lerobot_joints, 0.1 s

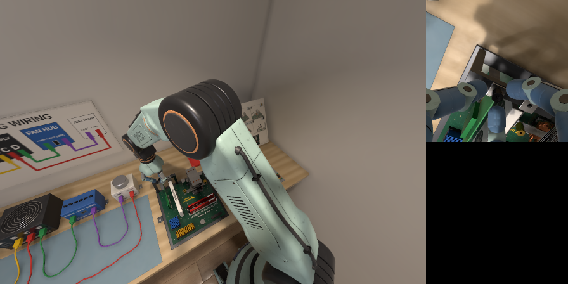R joints -26 31 94 -4 49 119, 471 230 112, -1 0 -100, -2 -100 0, 22, tips 0 -19 146, 17 9 146, -17 9 147. Torso joints 292. Base. Camera 43 172 696, 63 -33 -70, -47 -88 0
{"j1.pos": -25.7, "j2.pos": 31.4, "j3.pos": 93.7, "j4.pos": -3.9, "j5.pos": 49.2, "j6.pos": 119.4, "grip.pos": 16, "thumb_x.pos": 0.0, "thumb_y.pos": -19.5, "thumb_z.pos": 145.9, "index_x.pos": 16.7, "index_y.pos": 9.3, "index_z.pos": 146.0, "middle_x.pos": -16.6, "middle_y.pos": 9.4, "middle_z.pos": 146.5, "t1.pos": 291.8, "forward.pos": 0.0, "left.pos": 0.0, "turn_left.pos": 0.0}

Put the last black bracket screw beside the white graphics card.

{"j1.pos": -25.6, "j2.pos": 30.1, "j3.pos": 93.2, "j4.pos": -3.8, "j5.pos": 50.9, "j6.pos": 119.2, "grip.pos": 3, "thumb_x.pos": 0.0, "thumb_y.pos": -15.5, "thumb_z.pos": 143.9, "index_x.pos": 10.7, "index_y.pos": 6.3, "index_z.pos": 143.0, "middle_x.pos": -8.6, "middle_y.pos": 5.5, "middle_z.pos": 142.5, "t1.pos": 291.8, "forward.pos": 0.1, "left.pos": 0.1, "turn_left.pos": 0.0}
